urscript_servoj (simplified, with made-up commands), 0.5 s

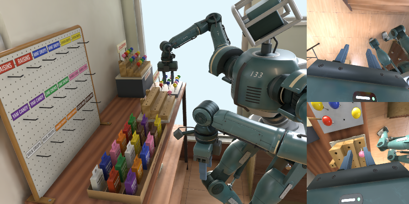R joints 35 129 -51 118 -65 70 -60, 233 -519 136, -1 1 -100, -82 57 1, 33. L joints 89 51 -80 108 -88 99 11, 436 217 124, 0 0 -100, -72 -69 0, 53. Torso joints 312. Base. Camera 774 756 686, -29 -85 -44, -93 36 -9
right: servoj([0.6165, 2.2515, -0.8987, 2.0545, -1.1327, 1.2152, -1.0497])
right: rq_move(178)
left: servoj([1.5518, 0.8862, -1.4020, 1.8924, -1.5307, 1.7238, 0.2000])
left: rq_move(133)
set_torso([0.312])
set_base([0.000, 0.000, 0.0000])

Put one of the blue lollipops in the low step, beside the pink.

right: servoj([0.6888, 2.2258, -1.0981, 1.7365, -1.1083, 1.2495, -1.4098])
